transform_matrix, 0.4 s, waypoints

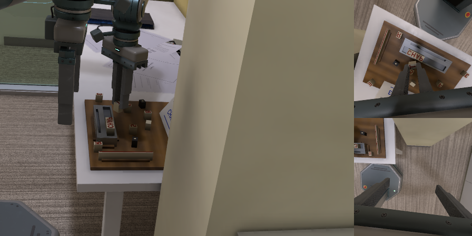R 334 -403 273, 0 0 -100, 0 -100 0, 128. L 440 -72 118, 0 0 -100, -65 76 -1, 20. Camera 404 -1240 686, 15 88 -45, 99 -10 13
right matrix: 1.000 0.000 -0.003 0.334 0.000 -1.000 0.003 -0.403 -0.003 -0.003 -1.000 0.273; gripper: 0.128
left matrix: -0.756 -0.654 0.004 0.440 -0.654 0.756 -0.005 -0.072 0.000 -0.006 -1.000 0.118; gripper: 0.020

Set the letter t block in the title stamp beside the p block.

right matrix: 1.000 0.001 -0.003 0.334 0.001 -1.000 0.002 -0.403 -0.003 -0.002 -1.000 0.273
left matrix: -0.175 -0.985 -0.002 0.420 -0.984 0.175 -0.004 -0.040 0.005 0.002 -1.000 0.118; gripper: 0.015
